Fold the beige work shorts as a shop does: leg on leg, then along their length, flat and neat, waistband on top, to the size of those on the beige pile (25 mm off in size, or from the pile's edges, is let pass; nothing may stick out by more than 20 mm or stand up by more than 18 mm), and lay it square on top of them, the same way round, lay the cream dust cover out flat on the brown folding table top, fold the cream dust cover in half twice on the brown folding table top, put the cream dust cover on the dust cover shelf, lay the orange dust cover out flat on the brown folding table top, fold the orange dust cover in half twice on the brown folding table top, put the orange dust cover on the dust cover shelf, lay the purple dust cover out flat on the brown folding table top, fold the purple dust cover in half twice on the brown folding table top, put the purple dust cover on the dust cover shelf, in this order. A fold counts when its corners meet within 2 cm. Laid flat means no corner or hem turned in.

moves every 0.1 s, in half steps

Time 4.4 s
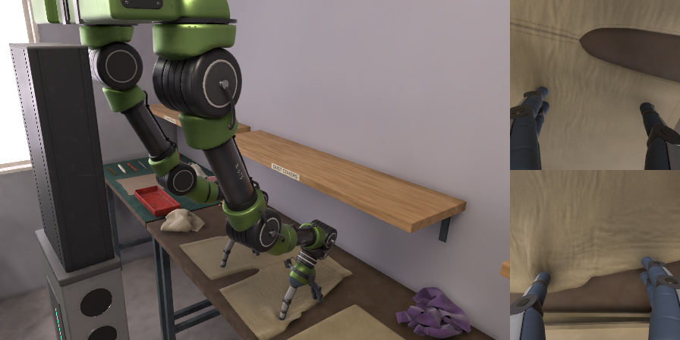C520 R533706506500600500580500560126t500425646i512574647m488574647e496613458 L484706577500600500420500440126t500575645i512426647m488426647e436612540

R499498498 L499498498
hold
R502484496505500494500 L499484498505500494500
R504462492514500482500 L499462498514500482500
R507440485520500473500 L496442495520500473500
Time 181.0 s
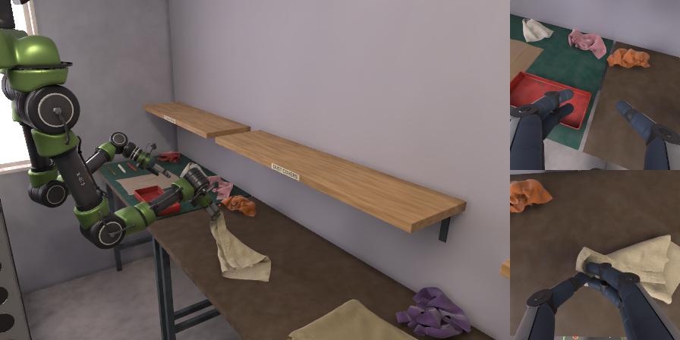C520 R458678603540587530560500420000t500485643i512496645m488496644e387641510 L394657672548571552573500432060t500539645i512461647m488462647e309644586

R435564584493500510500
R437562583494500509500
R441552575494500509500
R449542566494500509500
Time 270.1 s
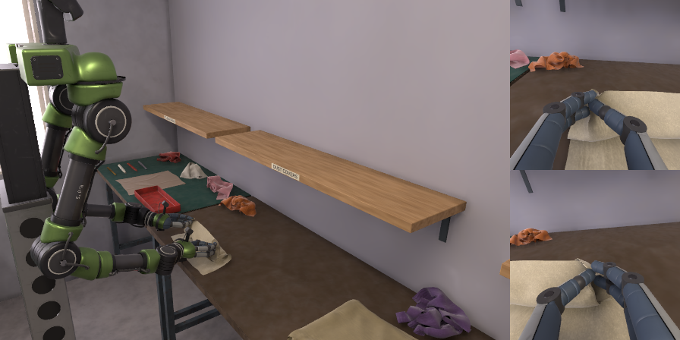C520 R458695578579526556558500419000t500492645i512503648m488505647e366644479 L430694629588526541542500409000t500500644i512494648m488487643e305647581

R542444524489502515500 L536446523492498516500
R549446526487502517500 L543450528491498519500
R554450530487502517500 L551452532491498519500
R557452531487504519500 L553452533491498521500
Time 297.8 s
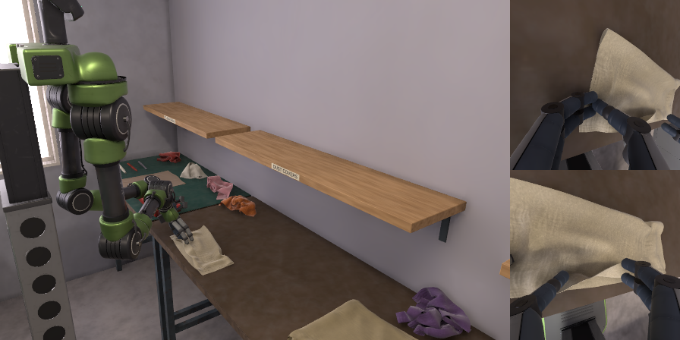C520 R427703604548587488550462422075t500453646i512546647m488545647e398654512 L418707632545586476552453428000t500504644i512496645m488496645e330653592

R504514475 Lt500480488i500517492m500517492
R507506465
R508506457 Lm500514493
R509506454t500501500
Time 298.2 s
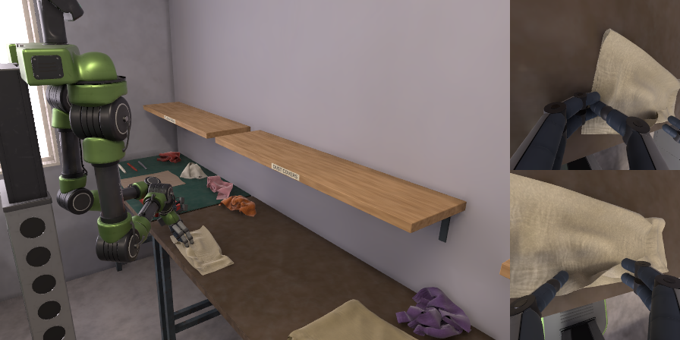C520 R428704601547587489550463422076t500453646i512546647m488545647e397654508 L418708632545586476552453428000t500502643i512498645m488499644e330653592

R510504453t500501499
R514504451
R516504447
R519504444
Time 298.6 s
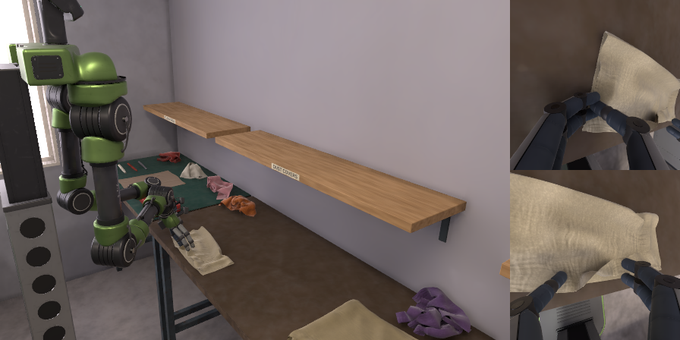C520 R429704594547588490550464422077t500452645i512546647m488545647e396654501 L419708632545586476552453428000t500502643i512498645m488500644e330653592

R521502443t500503501
R522502445
R522502445
R523504444t500503501
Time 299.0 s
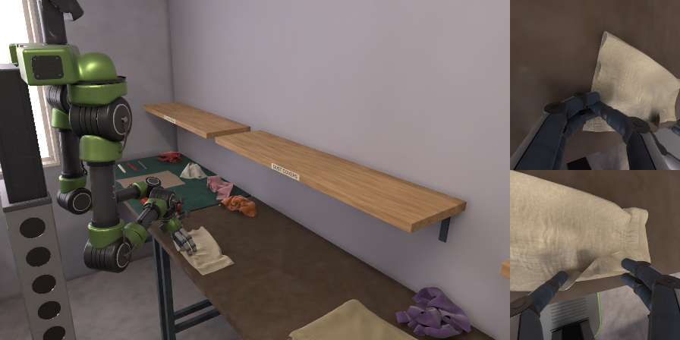C520 R433704586547588490550464422077t500452645i512546647m488545647e394653495 L419708632545586476552453428000t500502643i512499645m488500644e330653592

R525504442t500504500
R527504441
R528504440
R528502440t500503500
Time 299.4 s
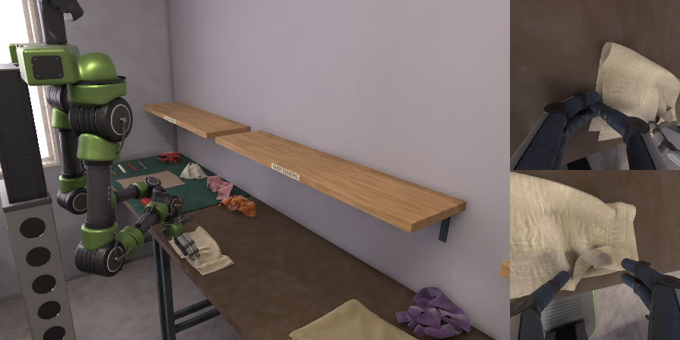C520 R436704578547588489550463422074t500455645i512546647m488545647e390652489 L419708632545586476552453428000t500502643i512498645m488499644e330653592

R528502443
R526502444t500501501 L499500498
R526502447t500500501
R524502448
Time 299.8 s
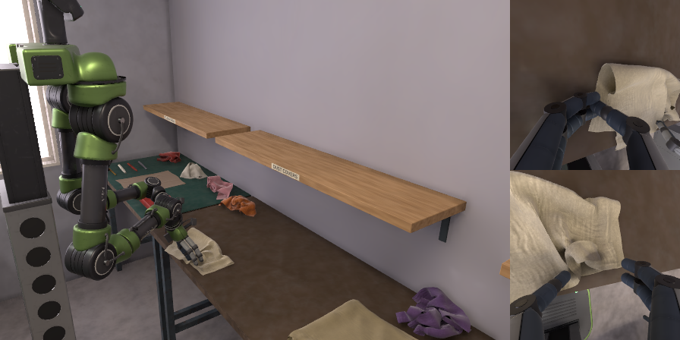C520 R441704570547587489550463422073t500456646i512546647m488545647e386650484 L419708632545586476552453428000t500502643i512498645m488499644e330653592

R524502448t500499500
R522502449t500499500
R524502448t500499500
R522502449t500499500
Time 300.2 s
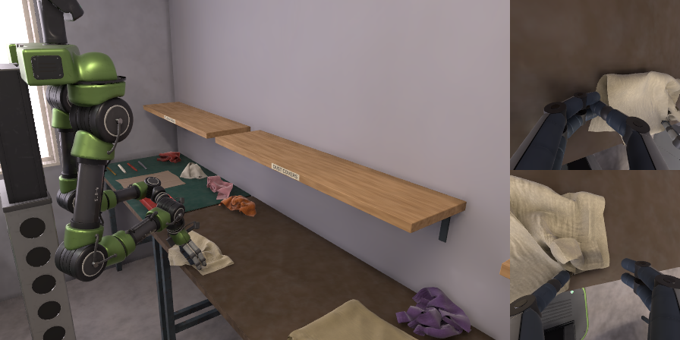C520 R444704562547588489550463422075t500454646i512546647m488545647e381649482 L418708632545586476552453428000t500502643i512498645m488499644e330653592

R524502448
R524502448
R527502448
R527502448
